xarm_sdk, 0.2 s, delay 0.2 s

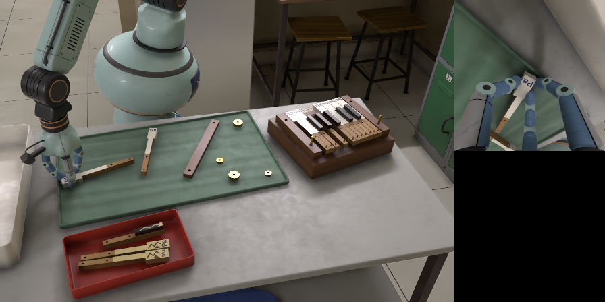R -211 -528 24, 0 0 -100, -51 86 0, 22, tips 0 -24 147, 14 9 147, -13 9 147. Base. Camera 192 -1398 818, -2 78 -63, 100 4 1
arm.set_servo_cartesian([-210.8, -527.5, 24.2, 180.0, 0.1, -149.6])
arm.set_gripper_position(132)
arm.move_thumb(0.0, -24.3, 147.3)
arm.move_index(14.0, 8.9, 147.4)
arm.move_middle(-13.0, 9.5, 146.9)
base.move(0.0, 0.0, 0.0)

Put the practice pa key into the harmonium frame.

arm.set_servo_cartesian([-208.8, -527.2, 48.9, 180.0, 0.1, -149.6])
arm.set_gripper_position(42)
arm.move_thumb(0.0, -15.8, 144.5)
arm.move_index(13.7, 2.3, 146.2)
arm.move_middle(-12.3, 3.7, 145.7)
base.move(0.0, 0.2, 0.0)
